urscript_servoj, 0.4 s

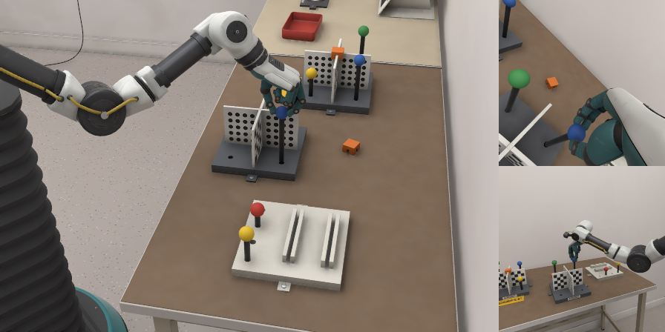R joints 40 17 73 -6 -83 32, 601 -432 172, 0 0 -100, 76 -65 0, 20, tips 15 28 124, 23 64 125, 7 63 125, -10 36 62, -22 40 52. Torso joints 431. Base. Camera -172 -1318 901, 48 63 -60, 78 -62 -3
servoj([0.7067, 0.3024, 1.2761, -0.1087, -1.4445, 0.5550])
rq_move(201)
set_thumb([0.015, 0.028, 0.124])
set_index([0.023, 0.064, 0.125])
set_middle([0.007, 0.063, 0.125])
set_ring([-0.010, 0.036, 0.062])
set_little([-0.022, 0.040, 0.052])
set_torso([0.431])
set_base([0.000, 0.000, 0.0000])

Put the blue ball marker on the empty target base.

servoj([0.7011, 0.2992, 1.2663, -0.1117, -1.4296, 0.5593])
rq_move(241)
set_thumb([0.017, 0.053, 0.116])
set_index([0.022, 0.051, 0.122])
set_middle([0.006, 0.051, 0.120])
set_ring([-0.010, 0.036, 0.061])
set_little([-0.021, 0.040, 0.051])
set_base([0.000, 0.000, -0.0002])
